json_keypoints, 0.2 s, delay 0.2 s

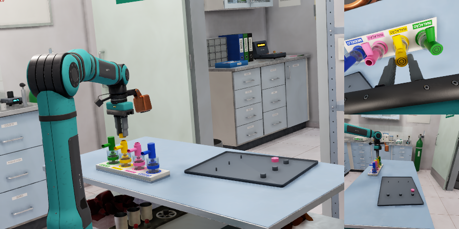R 541 272 154, 0 0 -100, 9 100 0, 26. Camera -708 -1081 530, 74 65 -17, 64 -76 -8
{"arm": {"points": [540.8, 272.4, 273.9, 539.1, 249.4, 154.0, 543.2, 295.1, 153.9]}}

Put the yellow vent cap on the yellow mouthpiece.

{"arm": {"points": [540.9, 271.5, 264.3, 540.4, 261.3, 144.4, 542.2, 281.3, 144.3]}}
